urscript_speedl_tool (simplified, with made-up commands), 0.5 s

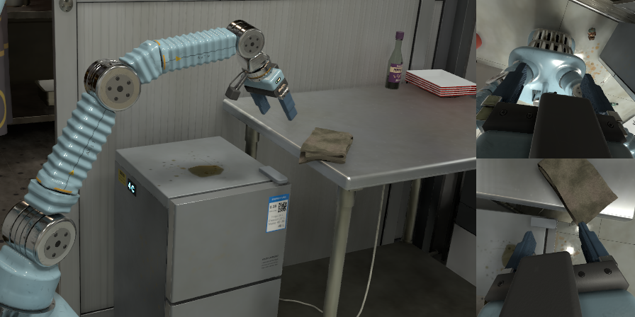R 134 518 1655, 43 83 35, 72 -9 -68, 75. L -669 484 1416, 0 100 0, 81 0 59, 94. Camera 1386, 3 37 93, 100 -7 0

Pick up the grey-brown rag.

right: speedl(in_tool([0.095, 0.104, 0.114, -0.17, 0.16, 0.50]), a=5)
right: rq_move(62)
left: speedl(in_tool([0.000, 0.000, 0.000, 0.00, 0.00, 0.00]), a=5)
left: rq_move(0)
